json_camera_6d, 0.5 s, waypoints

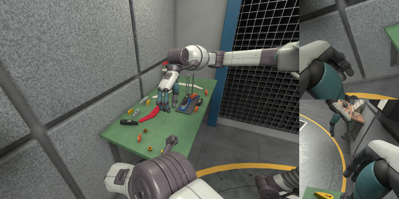R 98 35 642, 12 94 31, -73 29 -62, 34, tips 21 31 153, 34 85 155, 9 85 154. L -54 271 413, 13 73 67, 96 9 -28, 45, tips 21 -25 153, 33 -91 154, 9 -90 154. Base. Camera 1422, -8 -87 -49
{"right": {"position": [0.098, 0.035, 0.642], "rotation": [0.677, 0.149, -0.721, -0.727, 0.291, -0.622], "gripper": 0.034, "thumb": [0.021, 0.031, 0.153], "index": [0.034, 0.085, 0.155], "middle": [0.009, 0.085, 0.154]}, "left": {"position": [-0.054, 0.271, 0.413], "rotation": [0.263, -0.680, 0.684, 0.956, 0.089, -0.280], "gripper": 0.045, "thumb": [0.021, -0.025, 0.153], "index": [0.033, -0.091, 0.154], "middle": [0.009, -0.090, 0.154]}, "base": [0.000, 0.000, 0.000]}

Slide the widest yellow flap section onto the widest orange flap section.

{"right": {"position": [0.105, 0.073, 0.627], "rotation": [0.951, -0.170, -0.257, -0.169, 0.412, -0.895], "gripper": 0.034, "thumb": [0.021, 0.030, 0.153], "index": [0.034, 0.085, 0.155], "middle": [0.009, 0.086, 0.154]}, "left": {"position": [-0.054, 0.272, 0.413], "rotation": [0.263, -0.681, 0.684, 0.956, 0.089, -0.280], "gripper": 0.045, "thumb": [0.021, -0.025, 0.153], "index": [0.033, -0.091, 0.154], "middle": [0.009, -0.090, 0.154]}, "base": [0.000, 0.000, 0.000]}
